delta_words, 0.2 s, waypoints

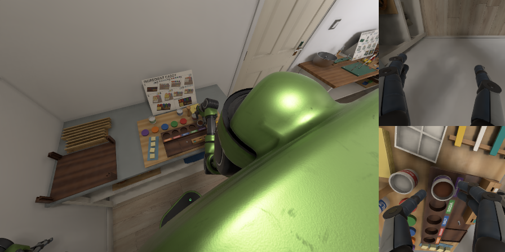R 90 780 591, 2 100 -2, 62 -3 -79, 60, tips 0 -39 145, 12 38 147, -12 38 147. L -639 787 -178, -14 99 2, 25 6 -97, 126, tips 0 75 145, 12 -74 147, -12 -74 147. Base. Head -45 55. Camera 871, 0 82 57, 100 0 0

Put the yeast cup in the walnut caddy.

R right 63 up 4 away 80 cw 7 tipleft 1 open 1i500501500m500501500 L right 0 tipaway 0 B500500500
